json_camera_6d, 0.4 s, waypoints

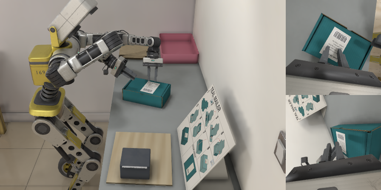R -52 -102 1764, 83 56 -3, -43 67 61, 14. L 53 -90 1817, -5 99 13, -99 -6 9, 26. Base. Camera 1001, 0 -85 -53
{"right": {"position": [-0.052, -0.102, 1.764], "rotation": [-0.363, 0.495, -0.790, -0.425, 0.666, 0.613], "gripper": 0.014}, "left": {"position": [0.053, -0.090, 1.817], "rotation": [-0.094, 0.121, -0.988, -0.995, -0.057, 0.088], "gripper": 0.026}, "base": [0.000, 0.000, 0.000]}

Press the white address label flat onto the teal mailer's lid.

{"right": {"position": [-0.052, -0.101, 1.764], "rotation": [-0.363, 0.494, -0.790, -0.425, 0.666, 0.613], "gripper": 0.014}, "left": {"position": [0.055, -0.067, 1.839], "rotation": [-0.094, 0.121, -0.988, -0.995, -0.057, 0.088], "gripper": 0.026}, "base": [0.000, 0.000, -0.001]}
